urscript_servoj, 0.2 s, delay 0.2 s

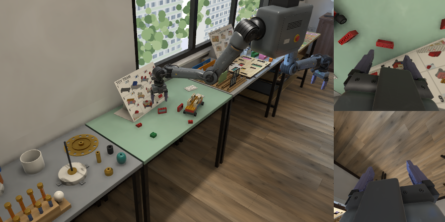R joints -3 -3 96 98 32 -96 -23, -58 -606 78, 0 0 -100, -97 26 0, 94. L joints 19 15 31 68 47 -94 81, 417 584 105, 0 -1 -100, 31 95 -1, 84. Torso joints 563. Base. Camera -957 1476 1080, 69 -48 -54, -57 -82 0
servoj([-0.0448, -0.0551, 1.6736, 1.7041, 0.5622, -1.6668, -0.3993]) # right
rq_move(0) # right
servoj([0.3352, 0.2653, 0.5402, 1.1926, 0.8231, -1.6410, 1.4133]) # left
rq_move(27) # left
set_torso([0.563])
set_base([0.000, 0.000, 0.0000])

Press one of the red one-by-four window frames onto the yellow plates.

servoj([-0.0450, -0.0531, 1.6746, 1.7023, 0.5616, -1.6682, -0.4000]) # right
servoj([0.3335, 0.2639, 0.5405, 1.1955, 0.8241, -1.6406, 1.4129]) # left
set_base([-0.016, -0.017, 0.0000])
